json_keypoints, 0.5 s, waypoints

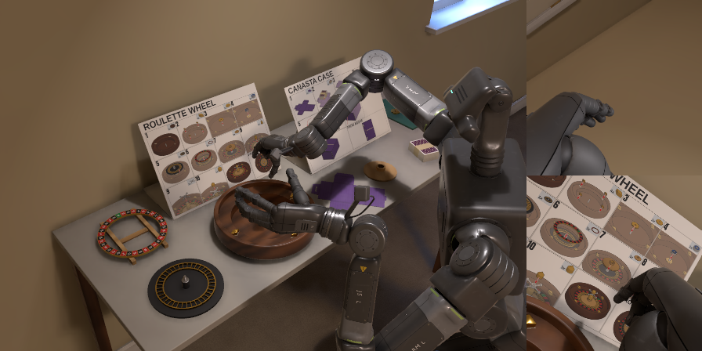R 589 -260 901, 32 -11 -94, 73 -61 32, 47, tips 15 4 125, 15 90 127, 6 44 75, -10 40 66, -21 39 60. L 486 198 1193, 69 -71 14, -72 -70 3, 96, tips 15 12 123, 21 -106 124, 4 -106 125, -13 -107 122, -28 -104 102. Base. Camera 326 994 1824, 16 -78 -60, -98 -21 1
{"right": {"points": [550.9, -246.5, 1013.8, 564.4, -239.6, 890.1, 613.4, -280.6, 911.5], "thumb": [15.0, 4.4, 124.6], "index": [14.9, 89.9, 127.0], "middle": [6.2, 43.7, 74.5], "ring": [-10.1, 40.0, 65.8], "little": [-21.3, 39.2, 60.0]}, "left": {"points": [403.4, 282.8, 1176.0, 444.9, 157.6, 1194.5, 528.1, 238.4, 1191.4], "thumb": [15.0, 12.0, 123.1], "index": [21.1, -105.7, 124.2], "middle": [4.0, -106.2, 125.3], "ring": [-12.6, -106.9, 121.5], "little": [-28.1, -104.4, 102.2]}, "base": [0.0, 0.0, 0.000]}

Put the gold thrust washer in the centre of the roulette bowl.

{"right": {"points": [465.5, -340.9, 1040.9, 484.2, -330.8, 919.6, 521.3, -368.0, 934.6], "thumb": [15.0, 13.0, 124.7], "index": [15.0, 81.9, 125.4], "middle": [6.0, 43.0, 75.3], "ring": [-10.1, 39.7, 66.5], "little": [-21.0, 39.3, 60.0]}, "left": {"points": [403.0, 282.0, 1176.0, 444.6, 156.8, 1194.7, 527.7, 237.7, 1191.6]}, "base": [-0.1, -0.3, 0.000]}
